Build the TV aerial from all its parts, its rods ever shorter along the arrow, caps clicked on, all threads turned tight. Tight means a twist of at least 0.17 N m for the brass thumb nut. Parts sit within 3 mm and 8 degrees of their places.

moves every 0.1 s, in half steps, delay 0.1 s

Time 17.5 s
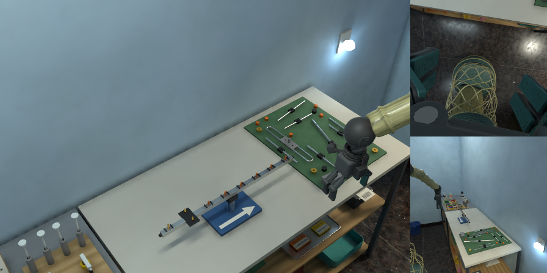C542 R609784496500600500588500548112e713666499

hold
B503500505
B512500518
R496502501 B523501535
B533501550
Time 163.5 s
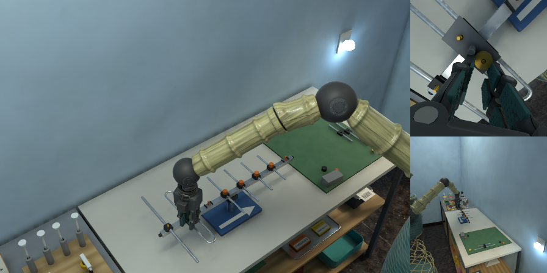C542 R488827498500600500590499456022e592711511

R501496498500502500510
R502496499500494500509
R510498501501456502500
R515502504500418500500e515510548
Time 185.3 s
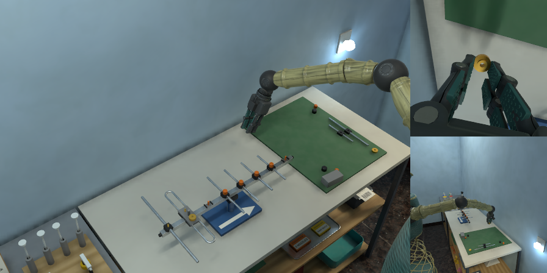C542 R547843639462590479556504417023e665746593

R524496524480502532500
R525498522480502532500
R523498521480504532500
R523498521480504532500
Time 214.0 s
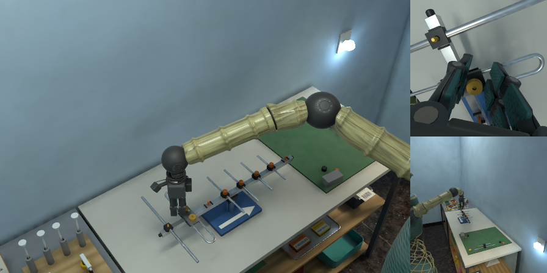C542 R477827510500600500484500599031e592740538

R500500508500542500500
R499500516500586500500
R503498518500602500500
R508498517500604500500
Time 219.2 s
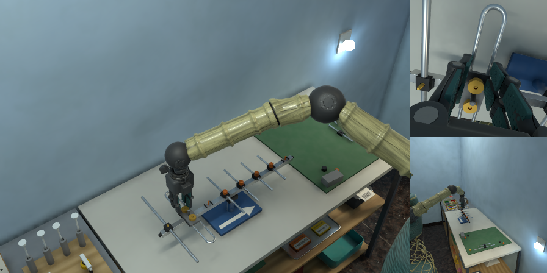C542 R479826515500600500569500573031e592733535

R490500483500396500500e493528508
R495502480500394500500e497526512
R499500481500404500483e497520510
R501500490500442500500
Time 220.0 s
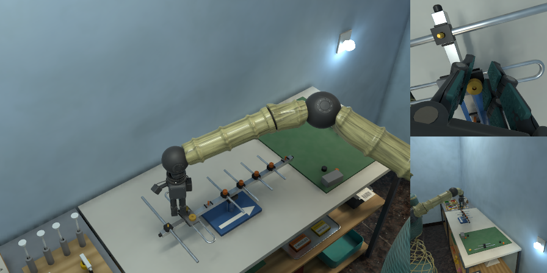C542 R477827511500600500506500600024e591736535

R510500517500608500500e504470487
R513500514500608500500e506468487
R516500511500606500500e506464485
R517498507500604500500e506462481
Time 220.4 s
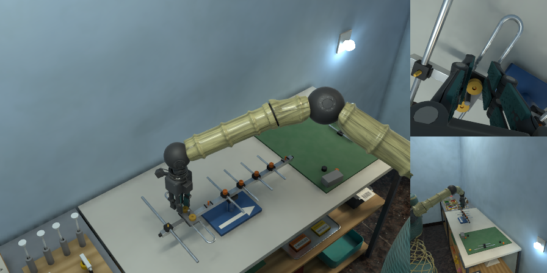C542 R480827516500600500578501563024e593728532

R518498503500604500500e504462478
R519498499500606500500e504460472
R519498493500608500500e503458468
R515498492500594500500
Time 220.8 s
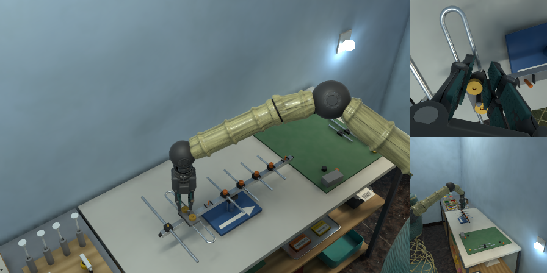C542 R484827517499600500599501487024e594719527

R507498492500550500500
hold
hold
R497498495498500499510
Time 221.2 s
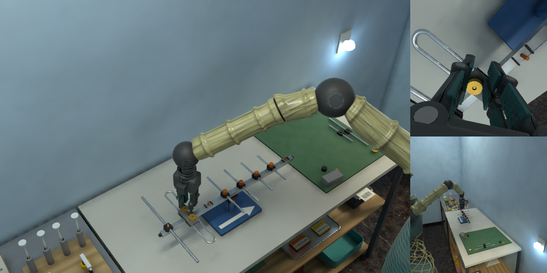C542 R486827517500600501590500456024e594717524

R495498494498494499507
R489498495500456500500
R484500497500416500500e496534528
R482500497498400499500e496542536
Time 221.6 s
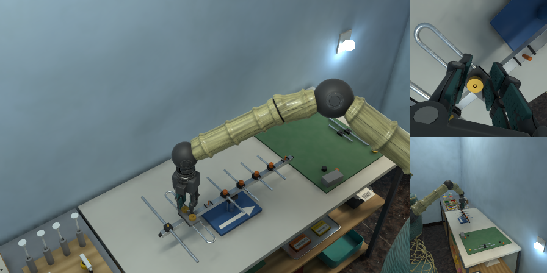C542 R484826515500600501597500477031e594720527

R484500499500398500500e497540532
R486500498500398500500e497536526
R488500492500396500500e496536522
R489500488500396500500e495532517
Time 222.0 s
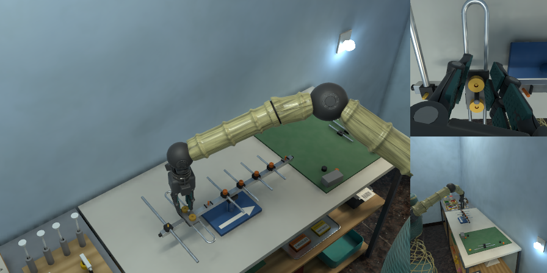C542 R481826515500600500585500553031e593729533

R491502489500398500500e496530515
R491500487500398500500e497530516
R496500486500406500483e498526514
R498500491500440500500e500514508
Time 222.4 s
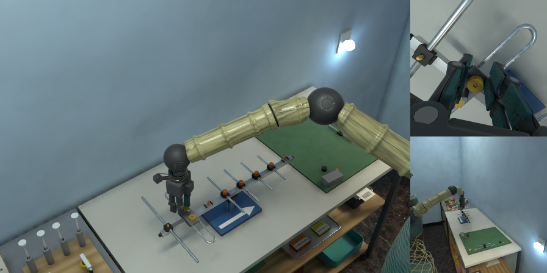C542 R479827512500600500523500597031e592735536

R501500498500486500500
R503500505500542500500
R505500512500586500500e501478488
R507500512500604500500e504474487
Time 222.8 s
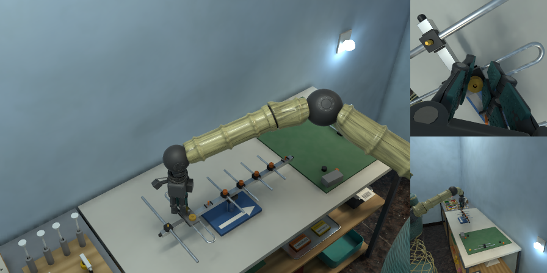C542 R479827513500600500529500596022e592733535

R511500512500608500500e504468485
R512500508502608501500e506464481
R513500504502608501500e504464478
R515500500500606500500
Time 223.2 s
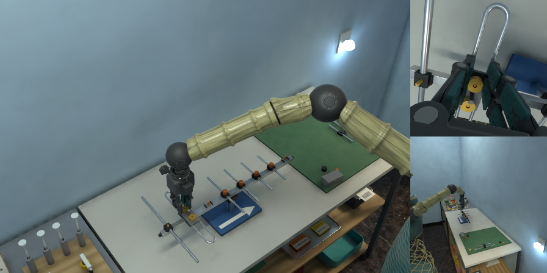C542 R481827516499600500590500544022e594726532

R516500496500606500510
R510500495500578500509
R504498495500536500500
Re501500502
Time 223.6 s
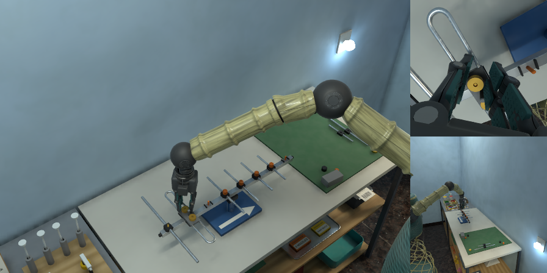C542 R484827515500600500598500480032e594719526

hold
R496498501500470500500
R487500500501426498500
R485502500501402498500e495540530
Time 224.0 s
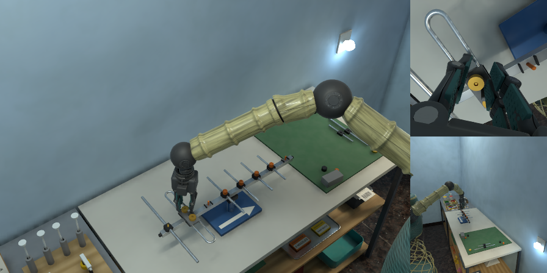C542 R483826515500600500600500495031e593722528

R486502498500396500500e495542532
R487500496500394500500e497536524
R489500488500392500500e495534517
R489500486500394500500e496532515
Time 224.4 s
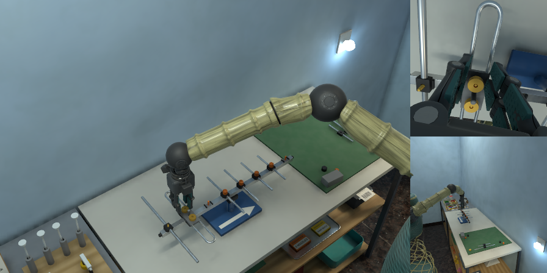C542 R480827514500600500573500569031e593731534

R491500487500394500500e497530516
R498500487500408500483e498524514
R500500492500448500500
R501500498500494500500
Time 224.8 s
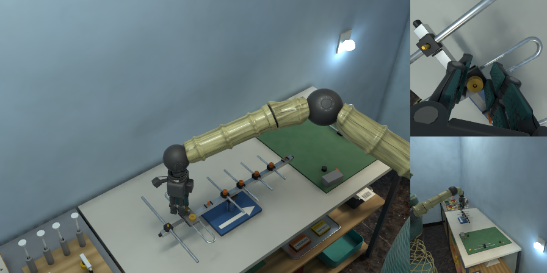C542 R479827512500600500509500600023e592736537

R501500504500538500500
R502500509500568500500
R504500509500580500500e503480490
R504500507500572500500e504484495
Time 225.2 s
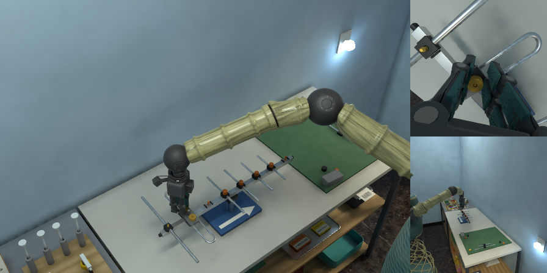C542 R479827513500600500541500591022e592733535

R503500503500540500500
R500500500
hold
hold
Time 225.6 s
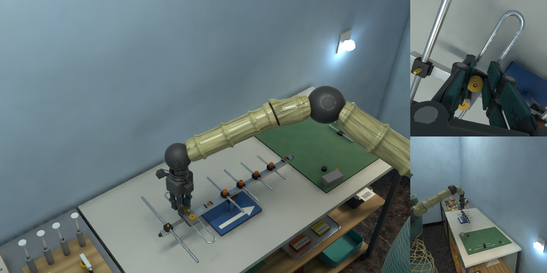C542 R480827514500600500563500578022e593731534

R503500503500540500500
R507500504500574500500
R506500502500552500500e503484490
R501498498502518501500
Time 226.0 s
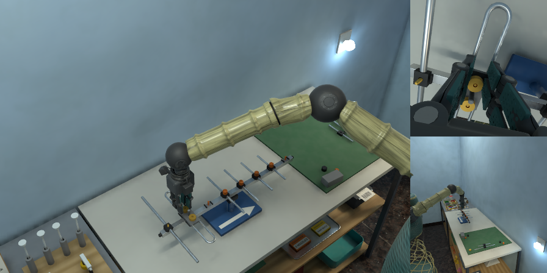C542 R481827515500600500585500553022e593728532

hold
R499500498
R501500498500508500500
R504500499500540500500
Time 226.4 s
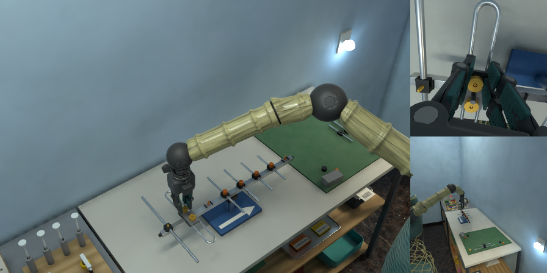C542 R481827515500600500587500550022e593727532

R508500500500568500500e503480488
R506498500500552500500e502486492
hold
R498498499500506500500
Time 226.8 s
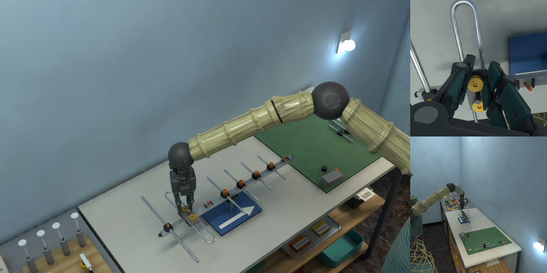C542 R482827516500600500598500519023e594724530

hold
R498500499500504500510
R498500499500504500508
hold
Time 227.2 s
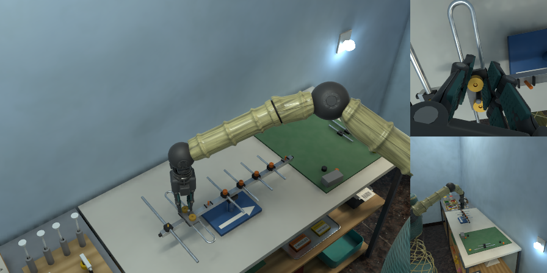C542 R482827515500600501599500517033e593724530

R500498500
R500494500
R500478500
R506458502500498500507
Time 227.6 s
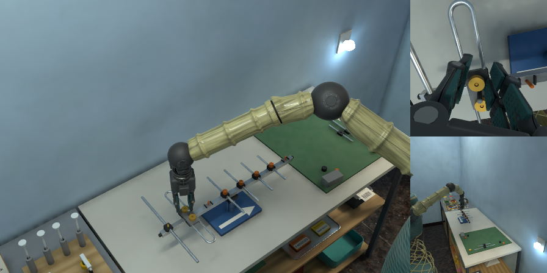C542 R482826515500600501599500516031e594723529

R530444513500490500500
R555446526498480499500e555452541
R576466539498476499500e568456559
R588490547500474500500e575462566
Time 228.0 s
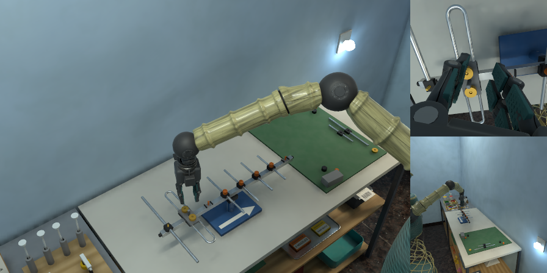C542 R490815519500600500596500526038e604713537

R594500548500472500500e579466565
R596500549499472498500e580472563
R598500549499472498500e582476561
R596502549501472498500e583482560
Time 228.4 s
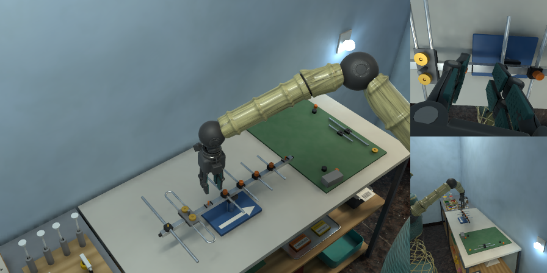C542 R511814530499600500589500546038e622706551

R596500549501472498500e586486556
R596500549501472498500e586490554
R594500548501472498500e589492553
R594500548499472498500e589496551
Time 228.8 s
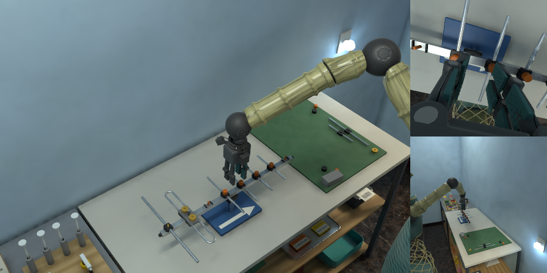C542 R532815541499600501577500564038e642704563

R596504549499472498500e592500548
R596504549501472498500e593504544
R594506548501472498500e594508542
R594508548501472498500e595512538
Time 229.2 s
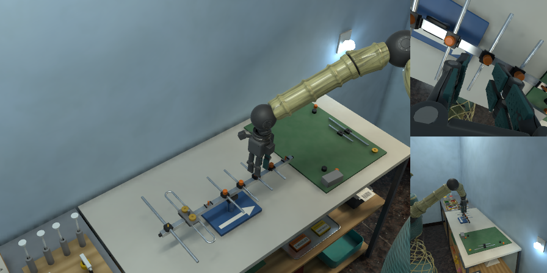C542 R554815552499600500562500579038e663704574

R594510548501472498500e598516537
R594512548501474498500e598520535
R594514548501474498500e600522529
R594516548501472498500e600528527
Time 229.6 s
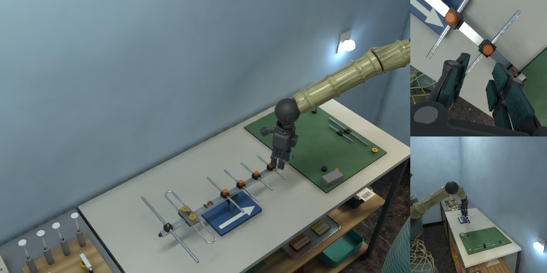C542 R575818563499600500544500590038e686709581

R592516548501472498500e602532523
R592518548501472498500e601534519
R593522546501472498500e602538515
R592524548501474498500e601542511
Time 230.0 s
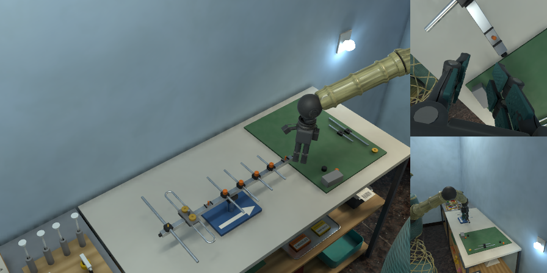C542 R595821574499600500523500597038e709717586

R592524548501474498500e602548507
R593524546501472498500e603552503
R592526548501472498500e602556499
R592526548501474498500e602562494
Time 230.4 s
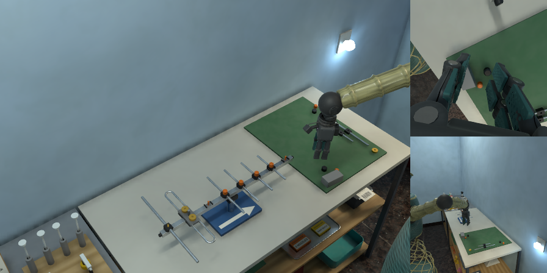C542 R616827584499600500502500600038e733729587

R591526545501474498500e601570490
R593526546501472498500
R592526548501472498500
R592524548501474498500
